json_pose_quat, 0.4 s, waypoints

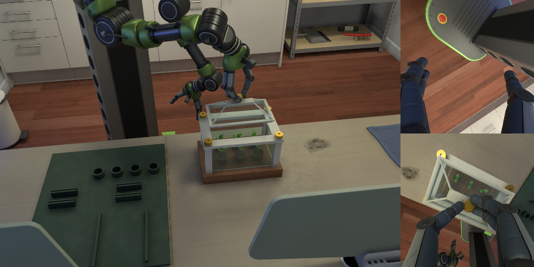R 603 128 1030, 21 1 -98, 7 -100 1, 10, tips 0 -14 145, 12 13 146, -12 14 146. L 78 218 636, -28 -20 -94, -77 -53 34, 126, tips 0 75 145, 12 -74 147, -12 -74 147. Base. Camera 1343 -454 1640, -67 40 -63, 53 85 -3
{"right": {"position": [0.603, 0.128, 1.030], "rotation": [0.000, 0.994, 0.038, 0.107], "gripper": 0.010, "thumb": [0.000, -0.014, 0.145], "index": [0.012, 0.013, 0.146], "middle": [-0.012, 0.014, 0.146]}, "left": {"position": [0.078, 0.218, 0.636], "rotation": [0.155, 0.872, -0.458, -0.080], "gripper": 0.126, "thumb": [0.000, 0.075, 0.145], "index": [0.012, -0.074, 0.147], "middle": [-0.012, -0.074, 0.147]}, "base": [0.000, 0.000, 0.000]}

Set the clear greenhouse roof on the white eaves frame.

{"right": {"position": [0.603, 0.132, 1.014], "rotation": [-0.003, 0.993, 0.037, 0.108], "gripper": 0.000, "thumb": [0.000, -0.004, 0.141], "index": [0.012, 0.006, 0.143], "middle": [-0.012, 0.006, 0.143]}, "left": {"position": [0.078, 0.217, 0.637], "rotation": [0.151, 0.872, -0.458, -0.081]}}
